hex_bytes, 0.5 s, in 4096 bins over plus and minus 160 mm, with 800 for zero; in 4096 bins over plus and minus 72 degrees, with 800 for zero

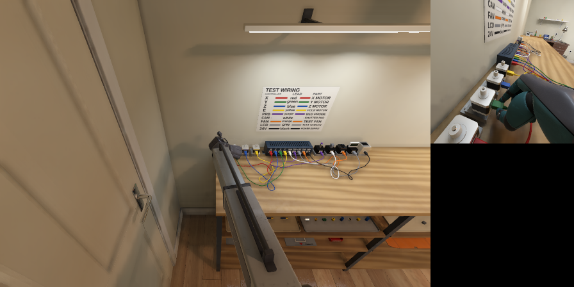R 121 811 887, 0 86 50, 100 0 -1, 0, tips 12 39 120, 16 63 122, 7 33 79, -8 29 71, -17 31 62. Base. Camera 1704, 0 64 77, 100 0 0

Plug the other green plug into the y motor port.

8157F2818800800800FFF7FF7FF8078098017F78017FA7AC8047F97AF7F58077E2800800800
